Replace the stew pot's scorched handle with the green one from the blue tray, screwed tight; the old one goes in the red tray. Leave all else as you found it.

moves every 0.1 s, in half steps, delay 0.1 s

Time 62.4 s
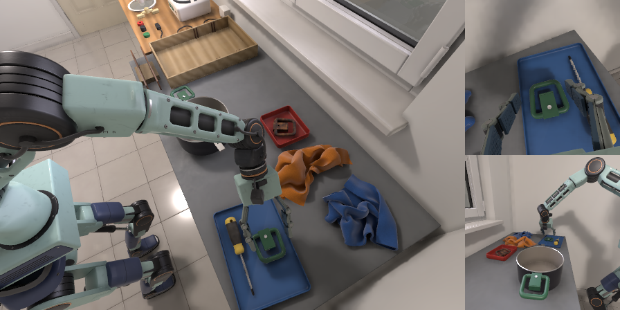C559 R514656278520575437405499469088e437547296

R498502500
hold
hold
hold
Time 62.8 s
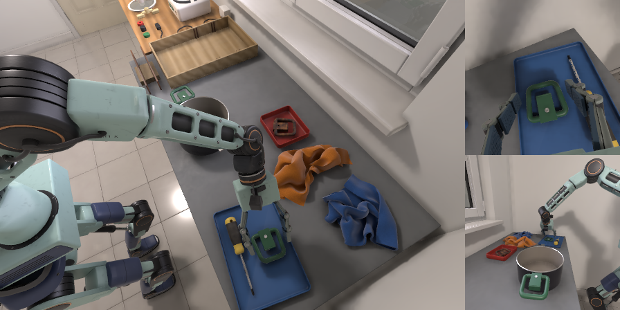C559 R513657278520575438405499469088e437547296

R502514500502500498500
R504530501
R502532500
R500526502
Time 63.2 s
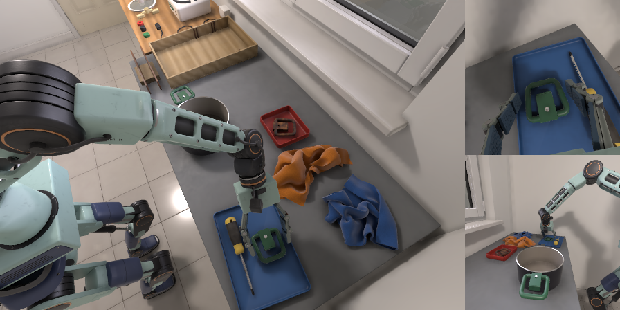C559 R514661278520576438405500469088e439550297

R500516500
R500510498500500500483
R500506500
hold
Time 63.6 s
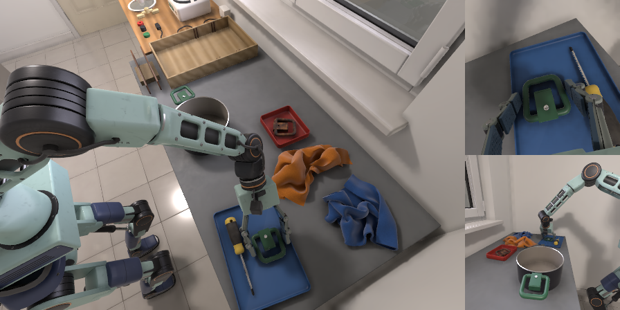C559 R514664278520576438405500469081e440551297

hold
R500502500
hold
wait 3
R499478504
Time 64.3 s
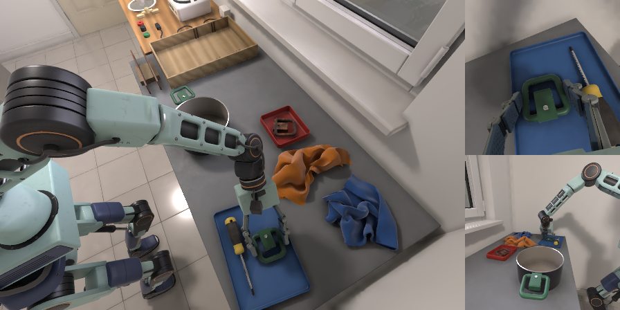C559 R514664278520576438405500469079e440551297

R496452509
R486430530
R473422550
R467424569498498500500
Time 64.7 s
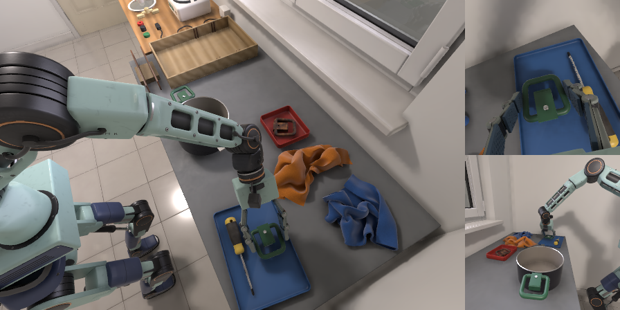C559 R512653282521576439405501469079e434543299

R463434578498496500500
R457450587500494502500e468470524
R455468595500490502500e474478525
R455484599500486502500
